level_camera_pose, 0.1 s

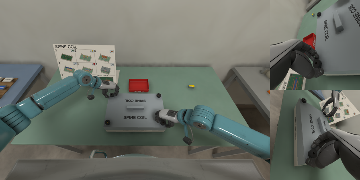R 148 563 204, 1 100 0, -78 1 62, 34, tips 15 22 125, 24 71 125, 6 71 125. L -146 564 381, -2 100 0, -88 -1 -48, 34, tips 15 -22 124, 24 -71 126, 6 -71 125. Base. Head 0 53. Camera 667, 0 80 60, 100 0 0
R537641301501600500422501562034t500500500i500500500m500500500 L464641345498600500412499452034t500500500i500500500m500500500 B500500500 E500500

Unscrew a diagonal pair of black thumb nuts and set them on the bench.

R537641301501600500456500590034 L464641346499600500400499493034m500499500
